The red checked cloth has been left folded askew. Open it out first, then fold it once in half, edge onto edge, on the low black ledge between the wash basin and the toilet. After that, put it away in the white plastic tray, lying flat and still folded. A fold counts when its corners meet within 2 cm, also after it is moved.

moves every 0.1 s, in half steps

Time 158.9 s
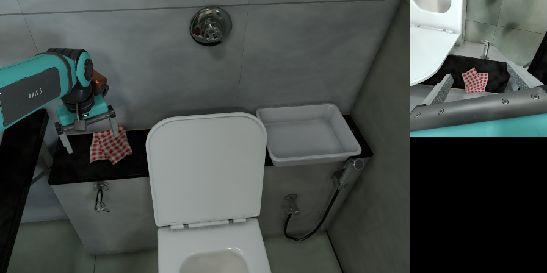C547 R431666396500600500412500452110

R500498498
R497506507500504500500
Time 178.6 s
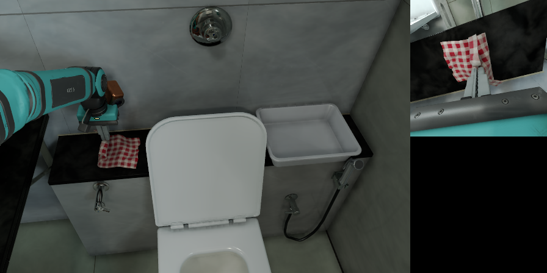C547 R427702432500600505400500495002

R564552506500506500500
R568560508
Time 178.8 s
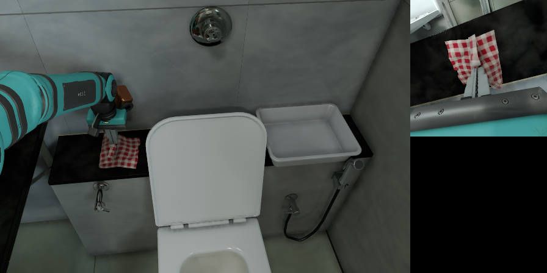C547 R431706433500600505400500497002

R566560506
R557554505500502500500
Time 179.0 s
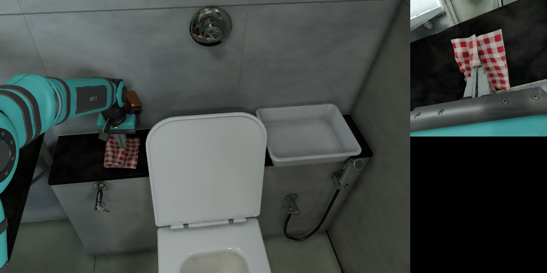C547 R439713434500600505400500497002

R545544503
R537536502
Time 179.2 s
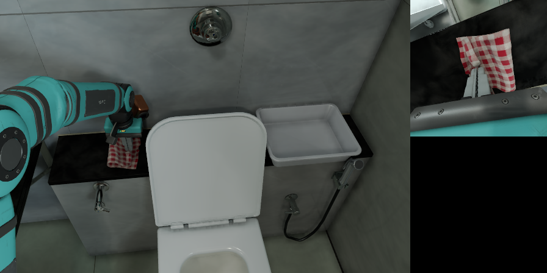C547 R443717434500600505400500498002

R531530501
R520518499
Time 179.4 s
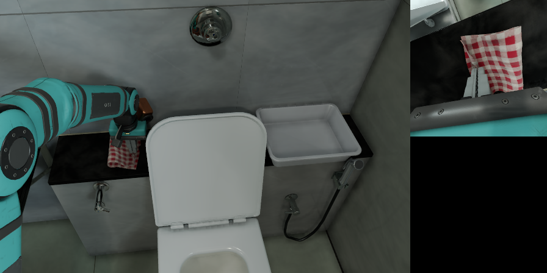C547 R445720434500600505400500498002

hold
R502500498
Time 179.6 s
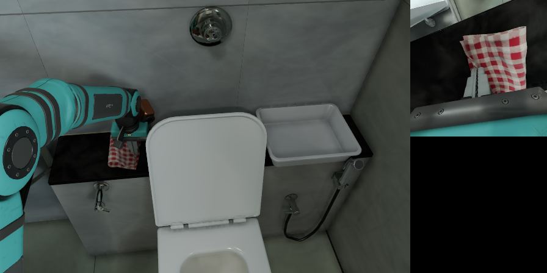C547 R446721434500600505400500498002

hold
hold
R500496500502500500516
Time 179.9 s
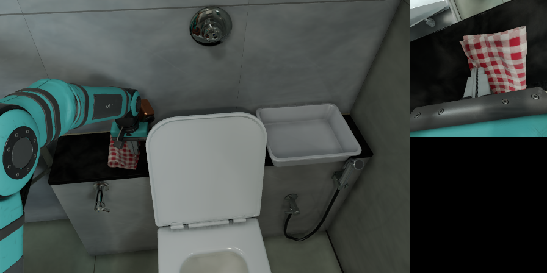C547 R446721434500600505400500498003

hold
hold
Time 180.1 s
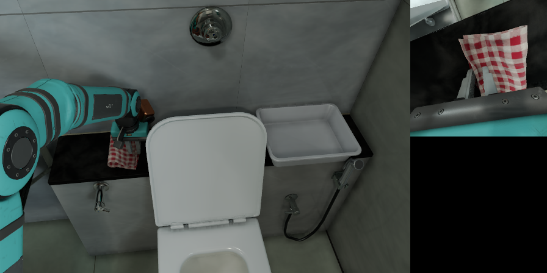C547 R446721434500600506400500498018

hold
R500484498
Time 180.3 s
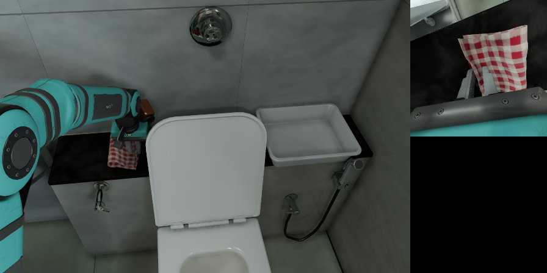C547 R446721434500600506400500498018

R497462496
R489434492498500502500
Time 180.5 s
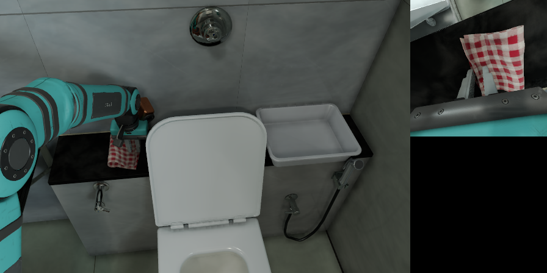C547 R446717434500600506400500498018

R471412484497496505500
R450406477495492509500
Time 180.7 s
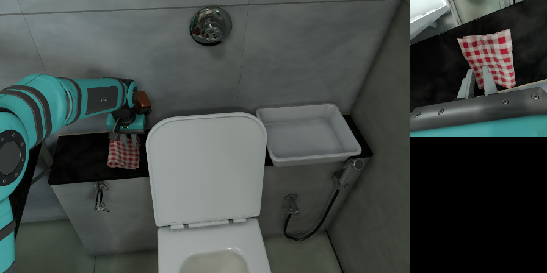C547 R443709433498600504400498497018

R424414469494488513500
R416428468492488515500
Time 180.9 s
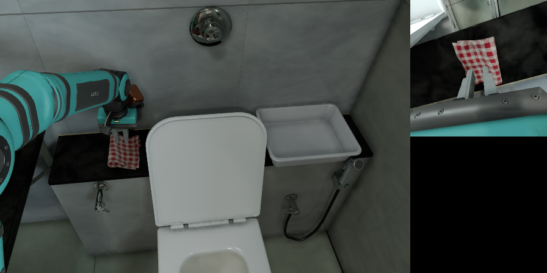C547 R436702430494600502400494493018

R422444469492488513500
R446460478494492511500
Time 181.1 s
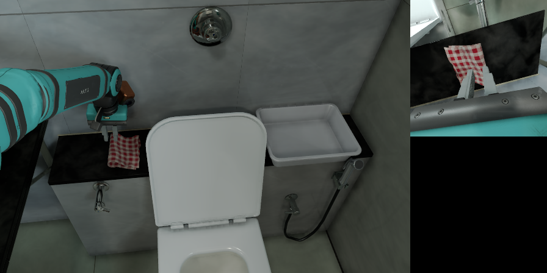C547 R430697428490600500401490490018

R470478486
hold
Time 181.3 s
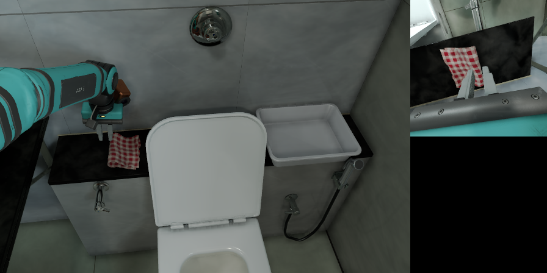C547 R428696427489599499401489489018

hold
hold
R497518496503500495508
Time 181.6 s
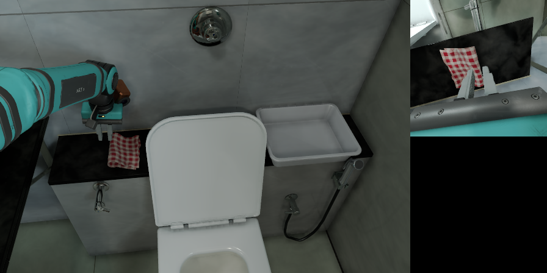C547 R427696427488599499401488489018

R495540495505502491500
R493568493506504487500
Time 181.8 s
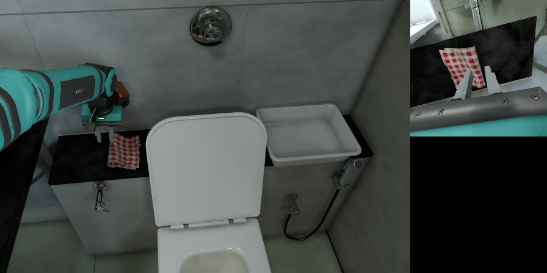C547 R427699427490600500401490489026

R491580491508506485500
R491576491508504487500
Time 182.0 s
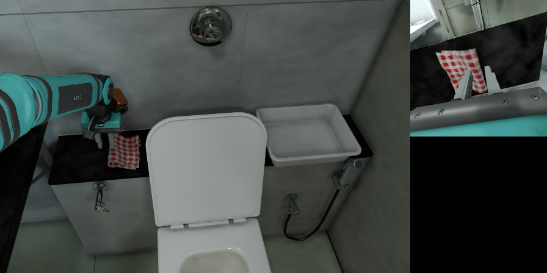C547 R426706426495600502401495491026

R493562491508504489500
R497548494
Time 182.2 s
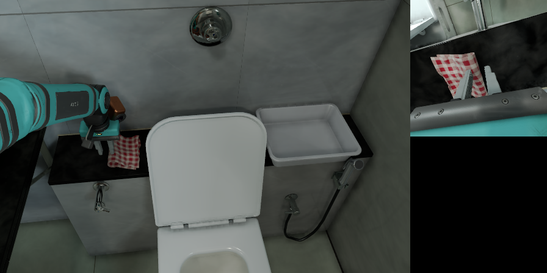C547 R426713425499600504400499492026

R495538497
R493528497
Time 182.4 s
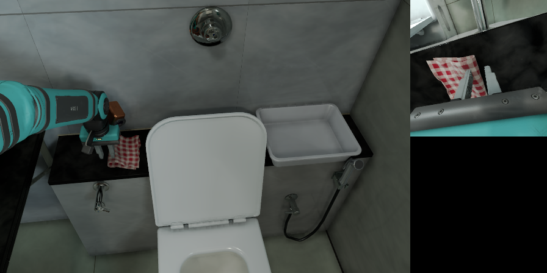C547 R425717425500600505400500492026

R489518496
R485508496
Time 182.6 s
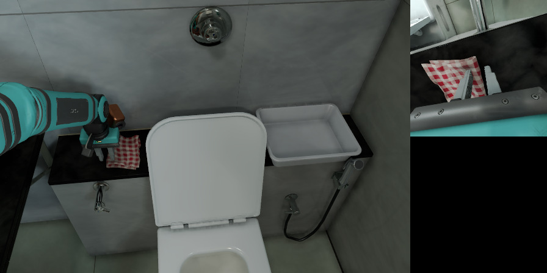C547 R425719425500600505400500492026

R485502496
R489498496
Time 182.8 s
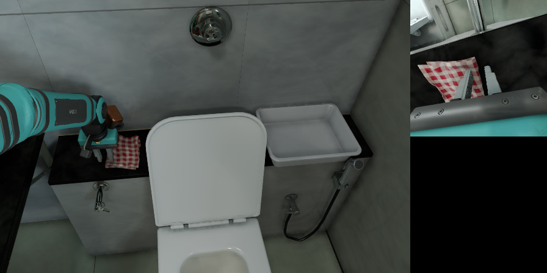C547 R423720425500600505400500492026

hold
hold
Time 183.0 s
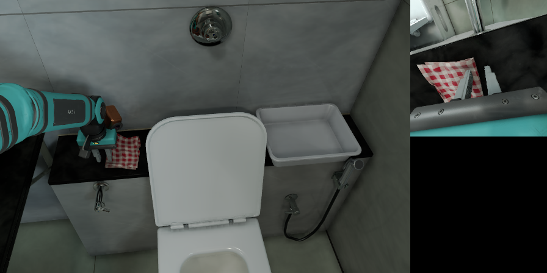C547 R423720425500600505400500492026

hold
R494496499
R490498498
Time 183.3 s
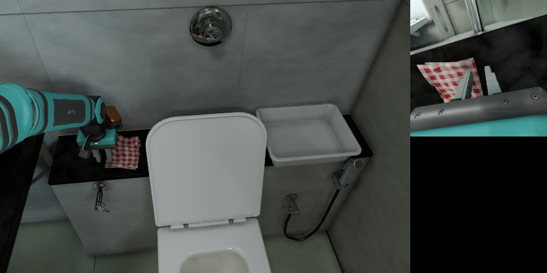C547 R422720425500600505400500492026

R486498498
R487498496
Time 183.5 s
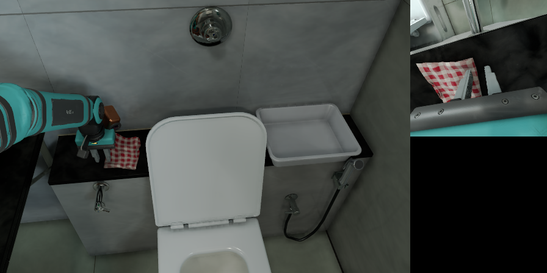C547 R421720424500600505400500492026

hold
R495496497
